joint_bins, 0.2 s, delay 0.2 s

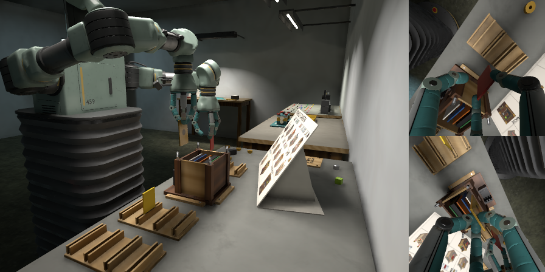R joints 104 6 -89 98 -112 110 116, 421 56 251, 0 0 -100, -51 86 0, 0, tips 0 -8 145, 9 5 147, -6 1 146. L joints 86 52 -80 121 -130 120 100, 421 240 172, 0 0 -100, 32 95 0, 47, tips 0 34 146, 21 -12 144, -30 -19 147. Torso joints 416. Base. Camera 855 -673 387, -43 88 -22, 90 44 1

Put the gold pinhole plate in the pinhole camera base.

126 127 127 128 127 127 130 34 128 128 128 128 128 128 128 128 128 128 128 128 128 128 128 128 57 128 128 128 128 128 128 128 128 128 128 128 128 128
